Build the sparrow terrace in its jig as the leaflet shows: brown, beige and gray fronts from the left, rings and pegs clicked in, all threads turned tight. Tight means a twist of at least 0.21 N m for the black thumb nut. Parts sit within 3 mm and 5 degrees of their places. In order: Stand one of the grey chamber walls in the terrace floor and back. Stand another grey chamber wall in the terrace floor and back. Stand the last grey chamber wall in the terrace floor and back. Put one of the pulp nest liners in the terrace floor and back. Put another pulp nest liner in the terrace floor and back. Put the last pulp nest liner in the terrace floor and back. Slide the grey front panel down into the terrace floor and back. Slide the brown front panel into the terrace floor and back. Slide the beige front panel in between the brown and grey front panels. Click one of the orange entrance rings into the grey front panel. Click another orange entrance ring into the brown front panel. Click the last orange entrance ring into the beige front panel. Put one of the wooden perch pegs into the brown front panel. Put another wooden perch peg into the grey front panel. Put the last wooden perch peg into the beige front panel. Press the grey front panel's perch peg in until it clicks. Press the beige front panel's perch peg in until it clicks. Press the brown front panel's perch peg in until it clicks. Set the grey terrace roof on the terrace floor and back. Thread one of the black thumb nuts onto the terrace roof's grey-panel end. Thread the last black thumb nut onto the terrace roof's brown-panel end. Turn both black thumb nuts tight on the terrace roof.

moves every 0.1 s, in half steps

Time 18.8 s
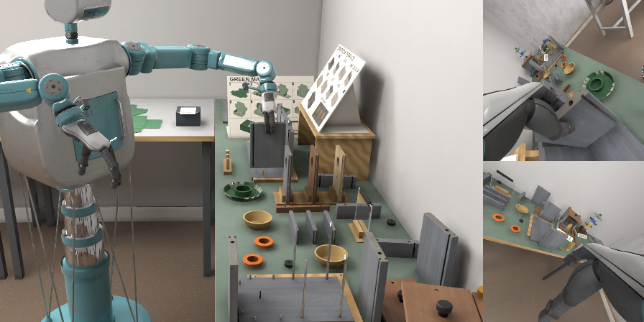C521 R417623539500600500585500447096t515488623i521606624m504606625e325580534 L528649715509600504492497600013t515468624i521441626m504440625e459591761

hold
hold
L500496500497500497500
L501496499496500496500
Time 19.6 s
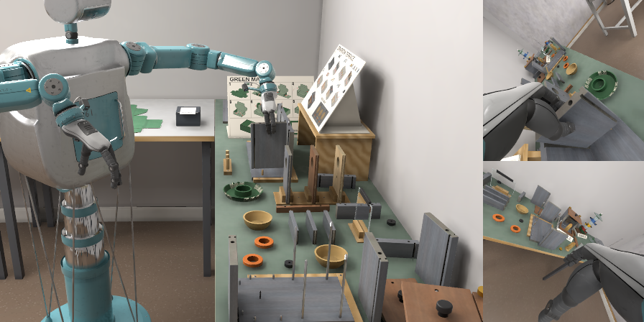C521 R417623539500600500585500447096t515488623i521606624m504606625e325580534 L528649715512599501492500600013t515468624i521441626m504440625e458591762

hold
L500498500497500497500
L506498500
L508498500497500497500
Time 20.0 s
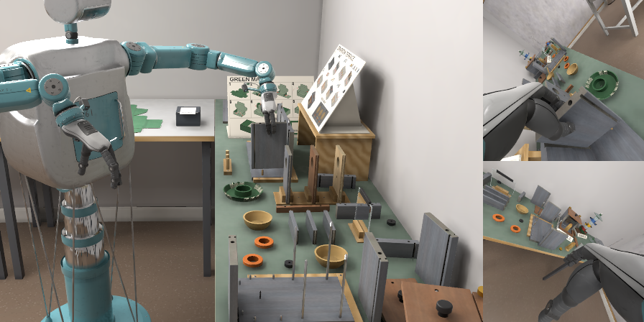C521 R417623539500600500585500447096t515488623i521606624m504606625e325580534 L529649715513599500492501600013t515468624i521441626m504440625e458591762

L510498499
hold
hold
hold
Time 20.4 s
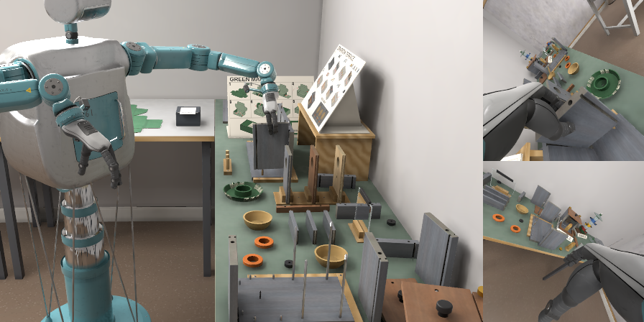C521 R417623539500600500585500447096t515488623i521606624m504606625e325580534 L530649715513599499492502600013t515468624i521441626m504440625e459592761

L506498500500500503500
L513500501500500506500
L513504501
L508508500500502503500
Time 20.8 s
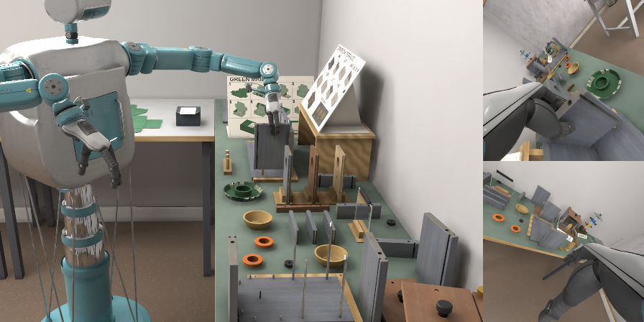C521 R417623539500600500585500447096t515488623i521606624m504606625e325580534 L532650715511599499492502600013t515468624i521441626m504440625e461593758

L504510501
L503510500t501482494
L503508500
hold
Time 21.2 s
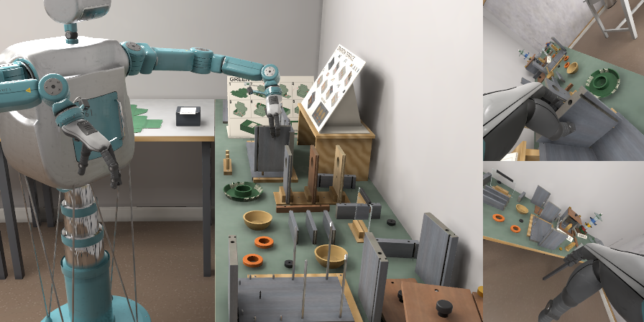C521 R417623539500600500585500447096t515488623i521606624m504606625e325580534 L532652715510600498493502600013t515468624i521441626m504440625e462594757

hold
hold
L501506501501498501500
L501514501
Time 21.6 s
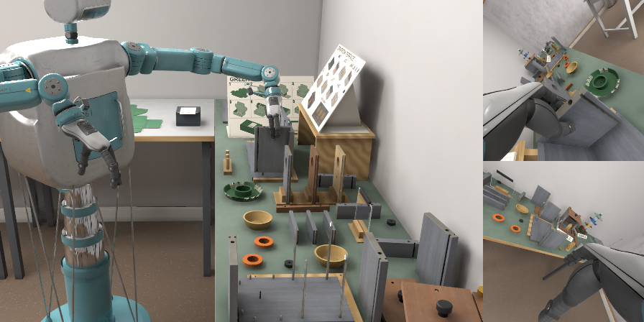C521 R417623539500600500585500447096t515488623i521606624m504606625e325580534 L532653715509600499492502600013t515468624i521441626m504440625e462594757

L501520501501500501500
L500520500
L500512500
hold
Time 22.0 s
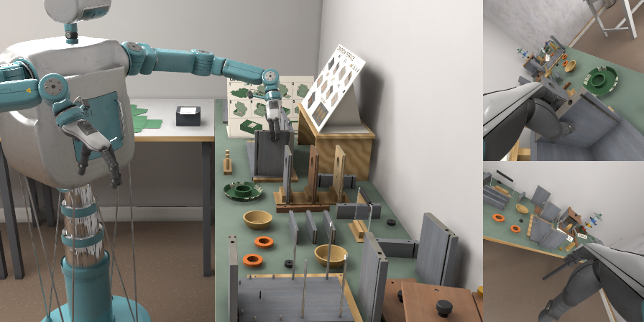C521 R417623539500600500585500447096t515488623i521606624m504606625e325580534 L532657715509600499492502600013t515468624i521441626m504440625e463596756

hold
R489506477500498500500t500505501i500495501m500494500 L501502501t500491498i500507498m500502499
R476512450t500511501i500489501m500489500 L501502501499500501500t501500500i500501500m500501500
R463520426500496500500t500511501i500488501m500488500 L500502500t500501500i500499500m500499500
R458522412500494500500t500512500i500488500m500488500 Lt500501500i500498500m500498500
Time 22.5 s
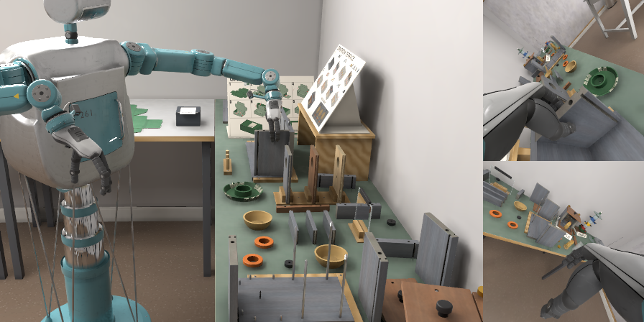C521 R414625532500600500585500448087t515496624i521597626m504599625e319582535 L532657715508600498492502600015t516470625i521440626m504439625e463596756

R455524407500494500500t500512500i500489500m500488500 Lt500501500i500498500m500497500
R453524405500494500500t500512500i500489500m500488500 L500496500t500502500i500497500m500497500
R452524407500494500500t500513500i500489500m500488500 L500476500t500508499i500490499m500492500
R452524407500494500500t500511500i500489500m500488500 L500450500t500508499i500490499m500492500
